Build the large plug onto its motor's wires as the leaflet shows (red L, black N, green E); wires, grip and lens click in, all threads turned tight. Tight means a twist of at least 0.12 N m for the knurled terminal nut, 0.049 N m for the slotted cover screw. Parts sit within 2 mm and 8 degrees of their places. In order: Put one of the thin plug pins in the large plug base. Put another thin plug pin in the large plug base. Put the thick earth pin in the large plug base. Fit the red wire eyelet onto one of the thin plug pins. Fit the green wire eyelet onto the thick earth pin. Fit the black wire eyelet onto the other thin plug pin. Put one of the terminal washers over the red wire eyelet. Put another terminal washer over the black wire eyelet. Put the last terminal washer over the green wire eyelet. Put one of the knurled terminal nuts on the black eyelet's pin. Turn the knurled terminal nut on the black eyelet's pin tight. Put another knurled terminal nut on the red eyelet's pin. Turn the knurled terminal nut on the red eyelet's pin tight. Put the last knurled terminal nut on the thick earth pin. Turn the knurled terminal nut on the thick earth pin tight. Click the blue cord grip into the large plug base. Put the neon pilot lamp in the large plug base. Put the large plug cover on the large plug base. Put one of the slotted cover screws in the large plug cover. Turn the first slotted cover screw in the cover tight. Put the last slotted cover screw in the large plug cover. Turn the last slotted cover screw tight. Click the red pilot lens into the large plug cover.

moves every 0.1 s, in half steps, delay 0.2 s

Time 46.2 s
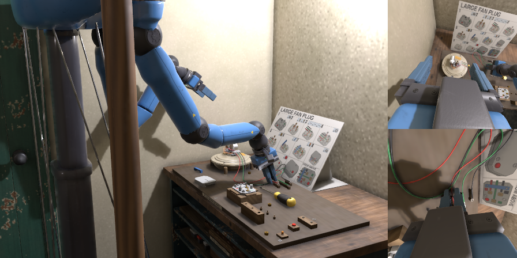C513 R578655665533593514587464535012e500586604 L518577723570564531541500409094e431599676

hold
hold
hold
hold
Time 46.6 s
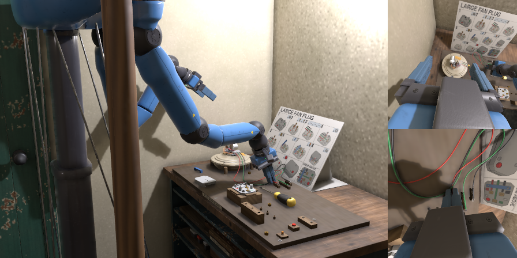C513 R577655665532594513587465535004e500586604 L518577723570564531541500409094e431599676

hold
hold
R504482501
R504464501
R502454501
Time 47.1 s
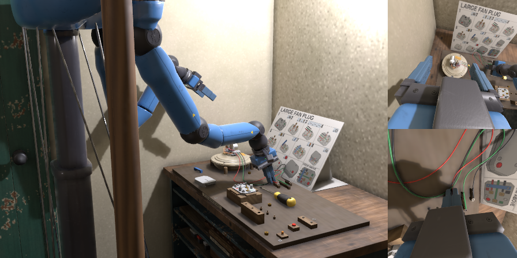C513 R578654665533594513587465535003e500586604 L518577723570564531541500409094e431599676

R497452497
R481450488501500504500
R462454474500500513500
R435456453500502521500
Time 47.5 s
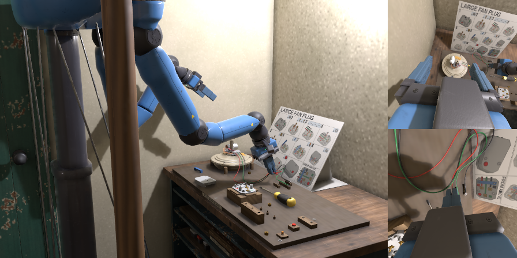C513 R576643664532594514587465535003e498588602 L518578723570564531541500409094e431599676

R410462432500502527500
R393478421499502531500
R387496417498502533500
R393512421499502531500
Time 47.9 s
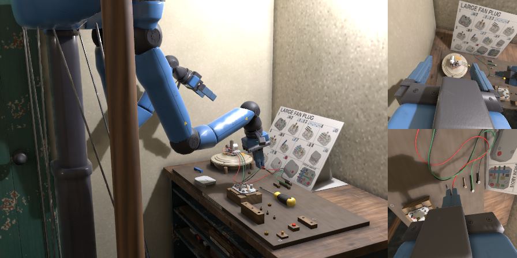C513 R558635651515598514592481534003e489594592 L518577723570564531541500409094e431599676

R408520432500502527500
R438526456500500519500
R468530475499500510500
R486520490
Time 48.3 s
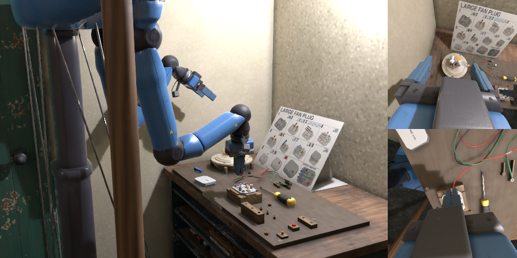C513 R539639637497599515594498533003e478598582 L518577723570564531541500409094e431599676

R496508499499500502500
hold
hold
hold
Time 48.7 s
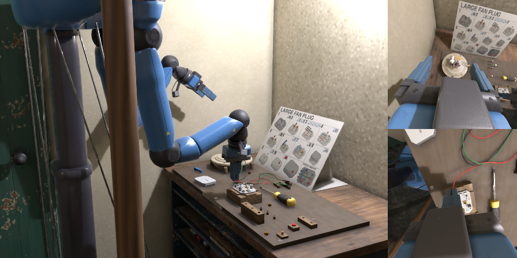C513 R537642636494599514594501533003e477598581 L518577723570564531541500409094e431599676

hold
R499502497495494496500
R501504498491488495500
R500506500493492496500
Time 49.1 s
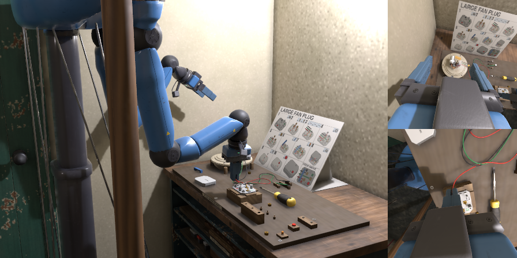C513 R537642635495599512594500535003e477598581 L518577723570564531541500409094e431599676

R499506502
R499506502
R499506502
R500508500
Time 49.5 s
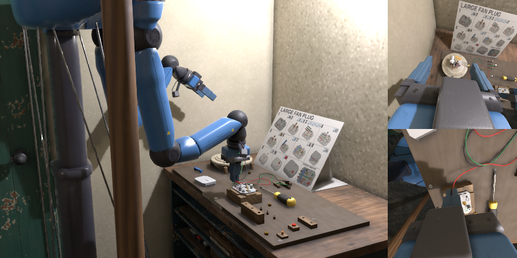C513 R537643636497600509592500538003e477598581 L518577723570564531541500409094e431599676

R501510498
hold
hold
hold
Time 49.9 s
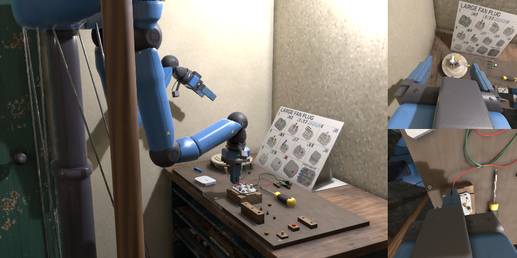C513 R537645635497600509592500538003e477598581 L518577723570564531541500409094e431599676

R500500500500500500510
R498500499500500500505
hold
hold
